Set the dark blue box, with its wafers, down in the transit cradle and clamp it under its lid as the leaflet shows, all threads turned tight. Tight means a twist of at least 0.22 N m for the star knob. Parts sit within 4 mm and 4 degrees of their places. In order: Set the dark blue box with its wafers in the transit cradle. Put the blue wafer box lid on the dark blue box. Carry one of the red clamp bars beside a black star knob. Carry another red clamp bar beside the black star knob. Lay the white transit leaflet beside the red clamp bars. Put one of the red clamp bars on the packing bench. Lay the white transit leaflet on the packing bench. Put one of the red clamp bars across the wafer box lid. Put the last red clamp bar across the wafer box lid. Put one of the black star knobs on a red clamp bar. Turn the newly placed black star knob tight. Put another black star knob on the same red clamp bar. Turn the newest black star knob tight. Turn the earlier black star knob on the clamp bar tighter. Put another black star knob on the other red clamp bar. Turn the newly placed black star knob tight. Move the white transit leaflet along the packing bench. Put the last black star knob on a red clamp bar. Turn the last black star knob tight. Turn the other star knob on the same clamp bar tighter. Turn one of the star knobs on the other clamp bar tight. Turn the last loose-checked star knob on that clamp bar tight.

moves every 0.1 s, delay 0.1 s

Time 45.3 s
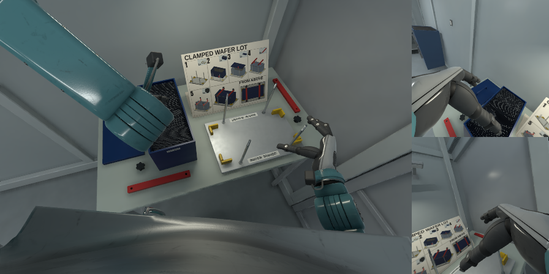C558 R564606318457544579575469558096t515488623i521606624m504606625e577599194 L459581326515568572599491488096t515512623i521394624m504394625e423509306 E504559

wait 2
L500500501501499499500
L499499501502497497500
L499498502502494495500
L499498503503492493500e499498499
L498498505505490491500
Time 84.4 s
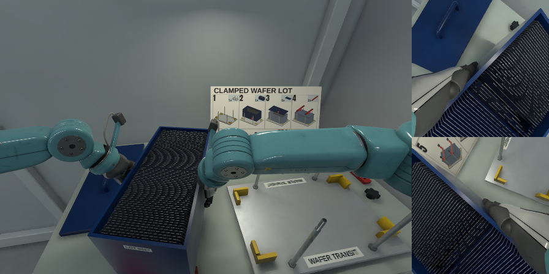C536 R482592323415545526549587511030t554604574i527645595m505655599e579543295 L469592325590544501542413474029t552395574i527356596m504346601e383539270 E500536

R486486499502497498500t504498501 L516487496503504502500t503503502i500503503
R486488499i499497504m498494507 Lt504503502
Rt505498501i499496504m498493507 Li499503503m500504504
Rt505497501i500496505m498493508 Lt506503502m499504505
Rm499493508
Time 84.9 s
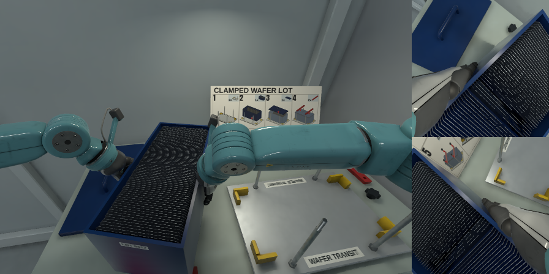C536 R482589323415545527549586511030t556604574i526644596m503655600e579541295 L469589325590543501542413474029t552395574i528356596m505346600e383537269 E500536

Rm500493508
Rt504498502 Lt506504502
Lt506504502m499505506
Rt502498501i501496504m500492508 Lt507504502i498504504
Rt504497501i501496504m500492508 L516493495t506504502m498505506
Rt503498501 Lt506504502m498504505
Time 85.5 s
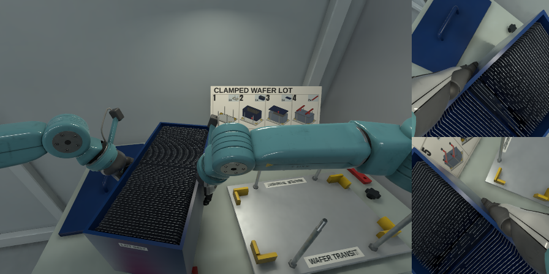C536 R482590323415545527550586511030t556604575i527644597m504654601e579541295 L469589325590544501542413473030t553396575i528356596m506346601e383537269 E500536

Rt503498501 Lt507504502i498504505m498504504
Lt506504502i497504505m497504504
Rm499492508 Lt506504502m497505505
Rt503499501 Lt507504502m497505505
Lt506503502m497506506
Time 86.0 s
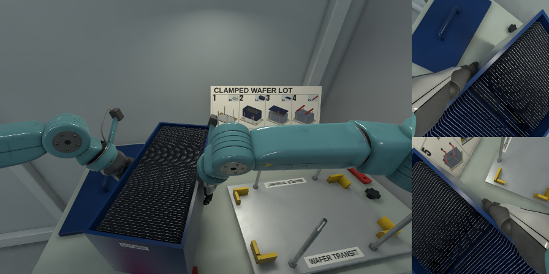C536 R482590323415545527550586511029t554604575i527644597m504654601e579541295 L469589325590544501543414473030t553396575i527356596m505346601e383537269 E500536

Rt504498501m499492509 Lt506503502
Rt505498501 Lt508504502
Rm500491509
Lt508505502i500504504m500505506
Rt504498501m501491509
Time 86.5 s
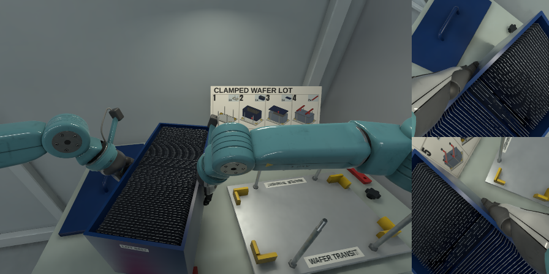C536 R482590323415545527550586511030t557604574i526644597m503654601e579541295 L469589325590544501543414473030t555396575i526356597m503346601e383537269 E500536

Rt503498501
Lm499506506
Rt503498501 Lt507504501
R486490499t502499501 L517491495
R486486499i500496504 L517487495
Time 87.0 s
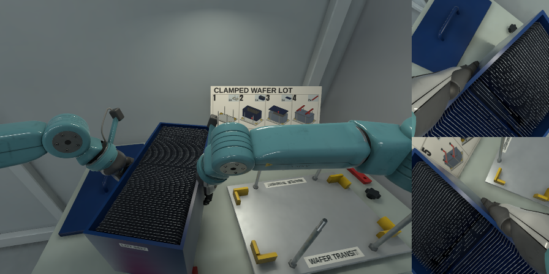C536 R482590323415546527550586511030t557603574i527643597m504654601e579541295 L469589325590544501543414474030t556396575i527357597m505346602e383537269 E500536

R485482499 L516483495t506503501m498506506
R485479499t503498501m501491510 L516480495i498504505
R485476499t501499501 L516477496
R486473499 L516474496
R486470498t501499500e487479501 L516472495m498507507
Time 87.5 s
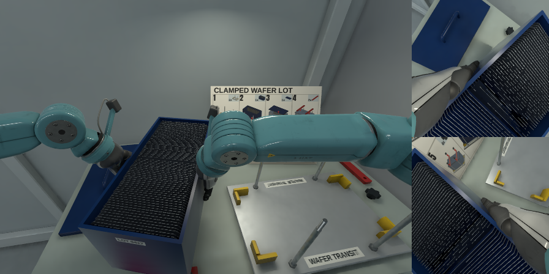C536 R482582323415546527550586511030t557604574i527643597m504654602e579537295 L469582325590544501543414473031t557397574i527356596m504346601e383534268 E500536

R486467499 L516470495i499504504
R486464499t501499500m501490509 L516466495m498507508
R486462499 L516464495t504503502i499504504m498507508
R487460498502497499500t501499500m500491509 L516462496
R488459498502498499500m500491509 L517460496502506502500
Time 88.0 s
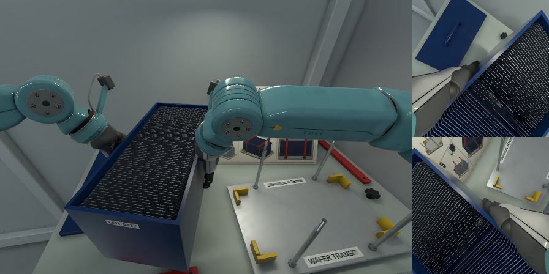C536 R482570323415546527550586511029t554604574i528643597m505654601e579531294 L469570325590544501543414473030t557397574i526357597m504346602e383531268 E500536

R489459498502500499500t502499501i499496505 L518460496502508502500t503503502m499507507
R490459497501502499500t504498501 L519461496501510501500e516480511
R492461496501504499500t505498501 L521462496501512501500t504502501
R493463497502506499500t503499501i499496504 L523464496502513501500t503502501
R494468498502507499500m500490510 L523469496502514501500
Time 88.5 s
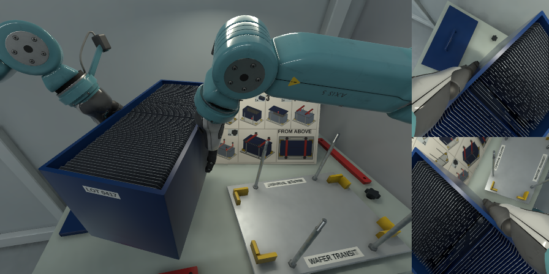C536 R484553323418546535551586507029t553605574i527644597m504654601e578522293 L471553326589544492540414469030t556396574i526357597m504347602e386524270 E500536

R494472498501506499500t505498501 L523473496502513501500t503502501
R493477498501505499500t505497501 L522478495501512501500i500504504
R494481499501505499500m502490510 L522481494501512501500t503502501
R493484500501504499500t502498501 L521484493502511501500t503502501
R493485501501503499500t500499501 L520485493502509502500i499504505
